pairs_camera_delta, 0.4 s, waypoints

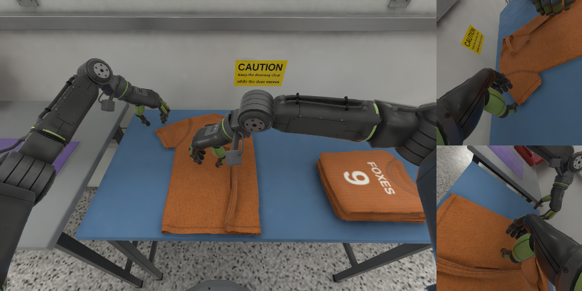R -26 45 543, 3 62 78, -96 -21 20, 37, tips 15 21 125, 21 73 125, 4 72 125, -12 73 122, -28 75 109. L -218 -85 679, -1 59 81, -95 25 -20, 36, tips 15 -21 124, 21 -73 125, 4 -72 125, -13 -72 122, -28 -75 109. Base. Head 0 47. Camera 1270, 0 -68 -73

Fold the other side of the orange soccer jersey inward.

R: position x=-87 y=+110 z=-70 rotation rx=-4.3 ry=-9.1 rz=-9.5 grip=+1 thumb thumb_x=+0 thumb_y=+0 thumb_z=+0 index index_x=+0 index_y=+0 index_z=+0 middle middle_x=+0 middle_y=+0 middle_z=-1 ring ring_x=-1 ring_y=+0 ring_z=+0 little little_x=+0 little_y=+0 little_z=+0 | L: position x=-4 y=+10 z=+20 rotation rx=-1.7 ry=+1.6 rz=-0.8 thumb thumb_x=+0 thumb_y=+0 thumb_z=+0 index index_x=+0 index_y=+0 index_z=+0 middle middle_x=+0 middle_y=-1 middle_z=+0 ring ring_x=+0 ring_y=+0 ring_z=+0 little little_x=+0 little_y=+0 little_z=+0 | base forward=+0 left=+0 turn_left=+0.0 | head pan=-0.1 tilt=+0.1
